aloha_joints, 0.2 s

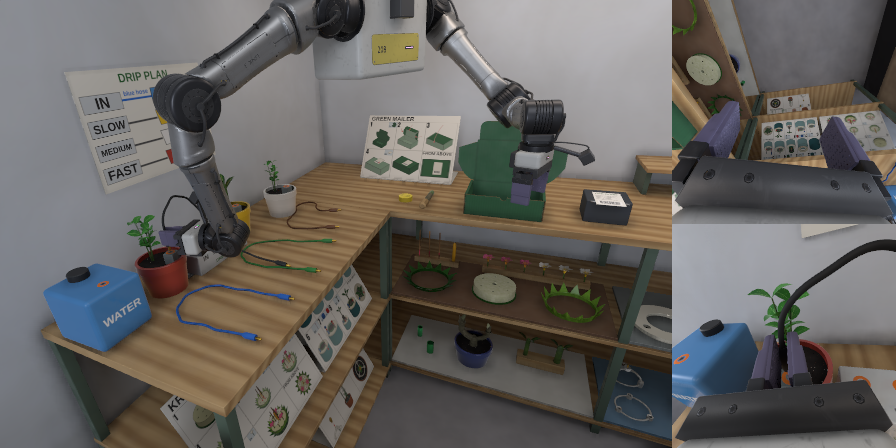R joints -12 69 -83 84 53 -94 14, -162 -621 158, -83 -56 0, -56 83 0, 12. L joints 43 9 -64 85 42 -98 62, 478 -10 221, 0 0 -100, 0 -100 0, 94. Torso joints 602. Camera 755 -914 551, -66 63 -41, 71 70 -6
[0.747, 0.160, -1.117, 1.490, 0.731, -1.704, 1.075, 1.00, -0.214, 1.208, -1.441, 1.458, 0.931, -1.637, 0.252, 0.12, 0.602]

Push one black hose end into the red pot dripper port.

[0.747, 0.161, -1.117, 1.490, 0.731, -1.704, 1.075, 1.00, -0.213, 1.192, -1.441, 1.434, 0.929, -1.633, 0.244, 0.00, 0.601]
